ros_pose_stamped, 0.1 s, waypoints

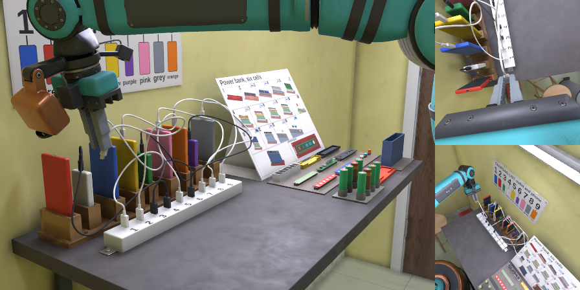R 645 367 205, 5 -23 -97, -98 -21 1, 11. Base. Camera -55 753 384, 71 -67 -23, -69 -73 -1
pose: {position: {x: 0.6453, y: 0.3672, z: 0.2051}, orientation: {x: 0.774, y: -0.622, z: 0.091, w: 0.077}}
gripper: {position: 0.0107}
base: {forward: 0.0000, left: 0.0000, turn_left: 0.000}

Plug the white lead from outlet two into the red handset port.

pose: {position: {x: 0.6744, y: 0.3914, z: 0.2091}, orientation: {x: 0.748, y: -0.613, z: 0.196, w: 0.160}}
gripper: {position: 0.0000}
base: {forward: -0.0001, left: 0.0004, turn_left: 0.000}
